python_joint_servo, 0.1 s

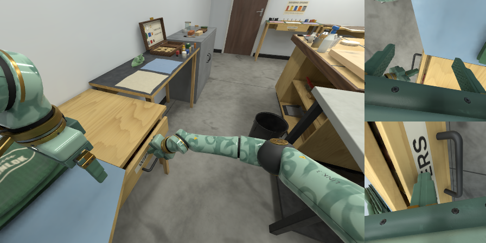R joints 73 9 -93 73 -124 32 83, 557 124 766, 30 69 -66, -25 -61 -75, 0. L joints 132 58 -103 138 143 -105 87, 346 214 1013, 1 0 -100, 40 91 0, 100. Torso joints 256. Base. Head -3 43. Camera 184 -5 1296, 73 -4 -68, -5 -100 0
right.servo_j([1.279, 0.164, -1.615, 1.277, -2.173, 0.552, 1.451])
right.gripper.move(0.000)
left.servo_j([2.305, 1.007, -1.802, 2.408, 2.501, -1.833, 1.520])
left.gripper.move(0.100)
torso.move(0.256)
base.move(0.000, 0.000, 0.000)
head.move(-0.053, 0.750)

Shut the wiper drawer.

right.servo_j([1.273, 0.155, -1.610, 1.264, -2.176, 0.540, 1.449])
head.move(-0.056, 0.750)
